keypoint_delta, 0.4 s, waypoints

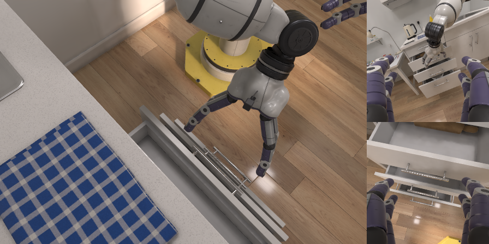R 150 752 287, -32 83 -46, -84 -2 55, 202, tips 29 -117 235, 29 117 235, -29 117 235, -29 -117 235. L 487 533 517, -79 19 -59, -50 36 78, 202, tips 29 117 235, 29 -117 234, -29 -117 234, -29 117 234. Camera 985, 3 91 42, 100 -3 0

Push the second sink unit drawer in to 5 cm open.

R504521487498499498505506508t500500500i500500500m500500500r500500500 L500500500501500500501500500
